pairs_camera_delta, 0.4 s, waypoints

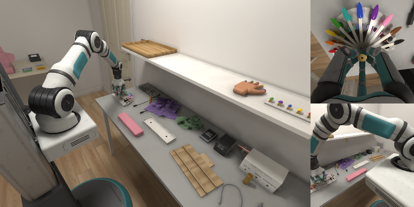R -312 -88 1288, -4 82 57, -46 49 -74, 19, tips 0 -17 147, 16 -6 147, 10 14 146, -11 15 146, -17 -5 147. Base. Camera 745, 4 -82 -57

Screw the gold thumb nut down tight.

position x=+0 y=+0 z=-1 rotation rx=-1.7 ry=+31.2 rz=+21.5 grip=-15 thumb thumb_x=+0 thumb_y=+15 thumb_z=-8 index index_x=-20 index_y=+7 index_z=-12 middle middle_x=-12 middle_y=-15 middle_z=-12 ring ring_x=+12 ring_y=-16 ring_z=-12 little little_x=+22 little_y=+6 little_z=-13 | base forward=+0 left=+0 turn_left=+0.0
